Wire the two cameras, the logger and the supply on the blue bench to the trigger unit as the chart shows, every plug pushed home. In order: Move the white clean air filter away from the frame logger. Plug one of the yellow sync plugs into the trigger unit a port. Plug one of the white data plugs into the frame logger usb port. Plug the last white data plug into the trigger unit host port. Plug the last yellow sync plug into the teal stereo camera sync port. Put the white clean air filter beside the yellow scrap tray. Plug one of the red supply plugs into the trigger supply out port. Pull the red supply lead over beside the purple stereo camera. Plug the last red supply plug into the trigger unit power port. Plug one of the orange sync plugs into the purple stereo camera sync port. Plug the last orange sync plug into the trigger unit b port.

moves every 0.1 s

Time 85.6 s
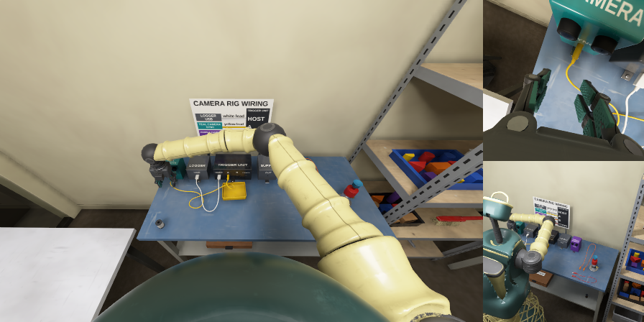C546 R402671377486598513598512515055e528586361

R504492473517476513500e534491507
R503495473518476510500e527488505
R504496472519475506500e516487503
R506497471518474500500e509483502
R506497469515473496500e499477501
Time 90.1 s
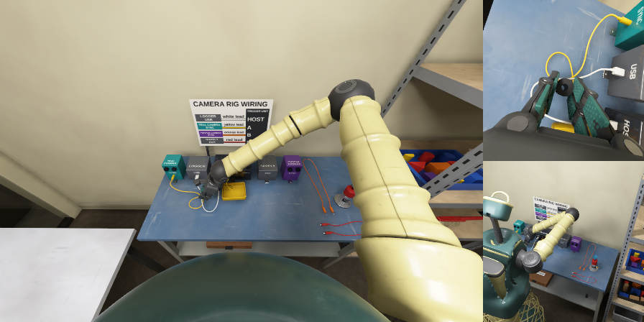C546 R456675363454589509506493600027e578553360

R518524513491498505500
R510526507495499503500
R504521502e503518502
R500512501
R499505499
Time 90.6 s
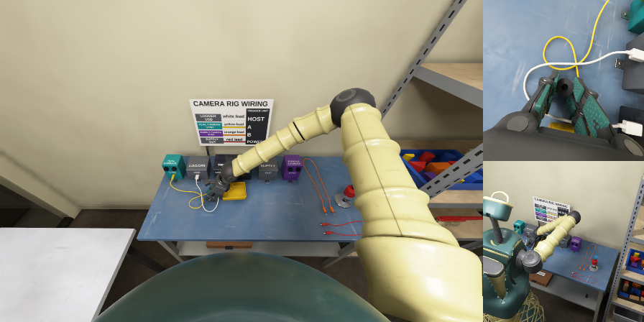C546 R460685366451587502504500600027e582559360

hold
hold
R500500500500500500519
hold
hold
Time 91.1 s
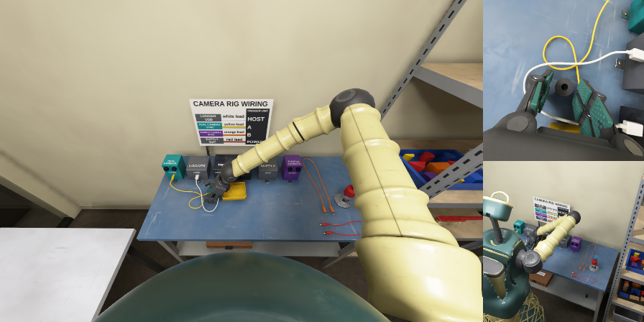C546 R460685366451587502504500600046e582559360

hold
R502495499
R507487499
R511479499
R513476500
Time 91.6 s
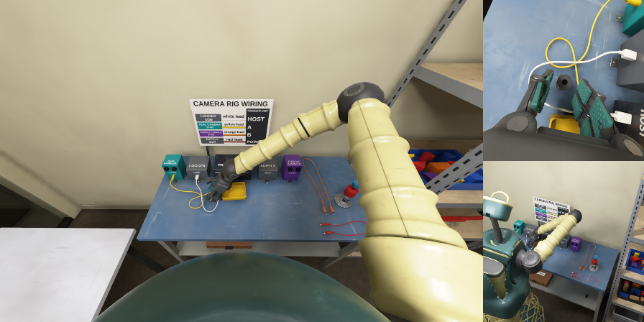C546 R463678366451587502504500600046e585555359

R511481500
R505492499
hold
R499500500
hold
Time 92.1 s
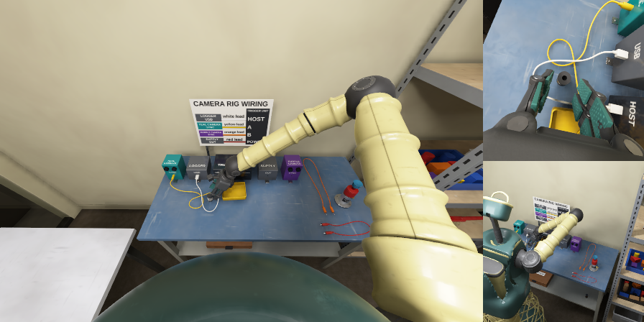C546 R465675365451587502504500600046e588550357

R506496498500500500494e509500498
R519491495
R532489492503501498500
R543491490508502493500e528483487
R549493488513502489500e534491485
